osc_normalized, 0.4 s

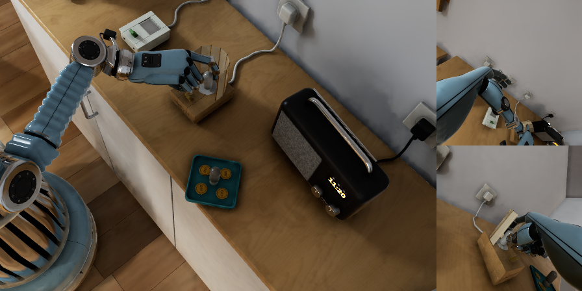R 561 -238 64, 32 -26 -91, 70 -58 42, 0, tips 20 101 115, 27 128 132, 5 60 70, -9 58 63, -21 58 57. L 506 116 351, 10 -98 -17, -92 -16 36, 108, tips 16 -23 126, 25 -155 127, 7 -155 127, -11 -156 122, -28 -156 103. Camera 182 -656 868, 34 29 -89, 75 -65 7

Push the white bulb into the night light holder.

[0.004, -0.002, -0.036, 0.000, 0.000, 0.000, 1.00, 0.000, 0.000, 0.000, 0.000, 0.000, 0.000, 0.000, 0.000, 0.000, 0.000, 0.000, 0.000, 0.000, 0.000, 0.000, 0.000, 0.000, 0.000, 0.000, 0.000, 0.000, -1.00, 0.000, 0.000, 0.000, 0.000, 0.000, 0.000, 0.000, 0.000, 0.000, 0.000, 0.000, 0.000, 0.000, 0.000, 0.000]
